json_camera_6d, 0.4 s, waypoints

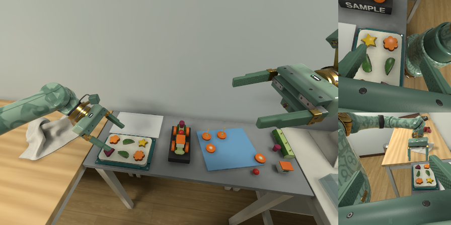R 158 -27 284, -98 17 11, -4 -71 70, 110. L -198 85 524, 67 63 40, -23 69 -69, 90. Base. Camera 580, 0 -71 -70
{"right": {"position": [0.158, -0.027, 0.284], "rotation": [-0.198, -0.685, -0.701, -0.039, -0.710, 0.704], "gripper": 0.110}, "left": {"position": [-0.198, 0.085, 0.524], "rotation": [0.706, -0.370, -0.605, -0.231, 0.687, -0.689], "gripper": 0.090}, "base": [0.000, 0.000, 0.000]}

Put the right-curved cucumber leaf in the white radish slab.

{"right": {"position": [0.158, -0.027, 0.284], "rotation": [-0.198, -0.685, -0.702, -0.036, -0.710, 0.703], "gripper": 0.110}, "left": {"position": [-0.218, 0.032, 0.484], "rotation": [0.746, -0.393, -0.538, -0.136, 0.701, -0.700], "gripper": 0.090}, "base": [0.000, 0.000, 0.000]}
